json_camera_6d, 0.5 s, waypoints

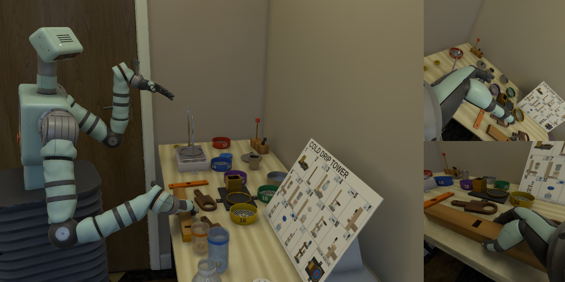R -102 255 1467, -13 50 85, 98 -7 19, 38, tips 14 17 104, 17 69 108, 3 67 106. L -198 -193 1682, 61 50 -61, -64 -15 -76, 81, tips 13 10 103, 18 -89 104, 3 -90 105. Base. Camera 1570, 0 -94 -35
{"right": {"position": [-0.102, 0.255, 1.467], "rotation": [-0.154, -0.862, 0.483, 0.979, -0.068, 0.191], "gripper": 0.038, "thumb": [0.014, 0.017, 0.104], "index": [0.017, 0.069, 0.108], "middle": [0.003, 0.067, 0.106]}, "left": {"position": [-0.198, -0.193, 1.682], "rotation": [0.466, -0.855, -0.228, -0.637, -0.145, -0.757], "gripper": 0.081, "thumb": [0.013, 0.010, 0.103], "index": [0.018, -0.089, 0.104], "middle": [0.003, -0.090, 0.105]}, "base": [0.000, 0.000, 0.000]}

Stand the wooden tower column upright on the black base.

{"right": {"position": [-0.101, 0.231, 1.460], "rotation": [-0.159, -0.853, 0.498, 0.979, -0.072, 0.189], "gripper": 0.023, "thumb": [0.014, 0.036, 0.099], "index": [0.017, 0.066, 0.108], "middle": [0.004, 0.049, 0.101]}, "left": {"position": [-0.198, -0.193, 1.682], "rotation": [0.465, -0.855, -0.228, -0.637, -0.145, -0.757], "gripper": 0.081, "thumb": [0.013, 0.010, 0.103], "index": [0.018, -0.089, 0.104], "middle": [0.003, -0.090, 0.105]}, "base": [0.000, 0.000, 0.000]}
